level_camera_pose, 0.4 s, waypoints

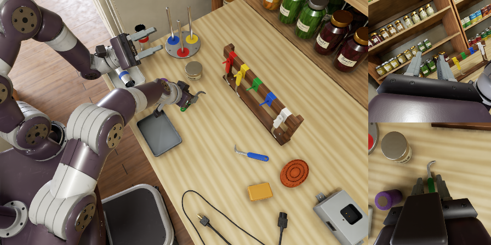R -55 793 496, 38 82 42, 75 0 -67, 35. L -137 531 532, 95 -24 18, 30 62 -72, 40. Camera 831, -9 89 44, 100 10 0
R486698374538582542575500433035 L466633383595476518530562428040

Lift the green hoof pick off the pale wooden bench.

R488704376538582543575500433035
